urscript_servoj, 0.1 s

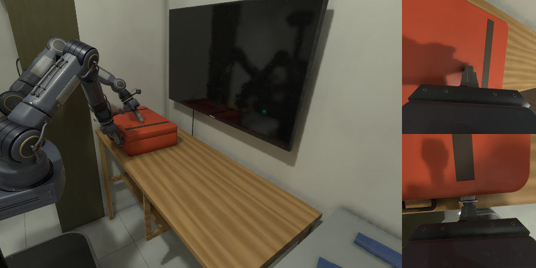R joints -37 59 6 97 -61 39 91, 448 93 65, 33 -1 -94, -2 -100 0, 0. L joints 12 42 14 88 -7 29 1, 611 153 141, 38 -40 -84, -2 -91 42, 0. Torso joints 493. Base. Camera 112 -996 581, 59 71 -39, 78 -62 6
servoj([-0.6413, 1.0294, 0.1064, 1.6949, -1.0671, 0.6732, 1.5901]) # right
rq_move(255) # right
servoj([0.2110, 0.7406, 0.2454, 1.5299, -0.1149, 0.5041, 0.0238]) # left
rq_move(255) # left
set_torso([0.493])
set_base([0.000, 0.000, 0.0000])

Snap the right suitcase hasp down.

servoj([-0.6366, 1.0325, 0.0992, 1.6826, -1.0755, 0.6696, 1.5882]) # right
rq_move(246) # right
servoj([0.2100, 0.7483, 0.2429, 1.5292, -0.1155, 0.5066, 0.0251]) # left
rq_move(253) # left
set_base([0.000, 0.000, -0.0003])
